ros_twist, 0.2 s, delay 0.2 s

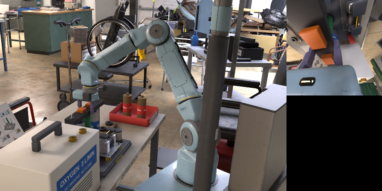R 559 74 217, -1 0 -100, -93 -36 1, 47. Base. Camera -419 925 735, 59 -74 -32, -77 -64 4

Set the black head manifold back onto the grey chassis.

twist: {linear: {x: 0.000, y: 0.000, z: 0.000}, angular: {x: 0.00, y: 0.00, z: 0.00}}
gripper: {position: 0.062}
cmd_vel: {linear: {x: 0.000, y: 0.000}, angular: {z: 0.00}}
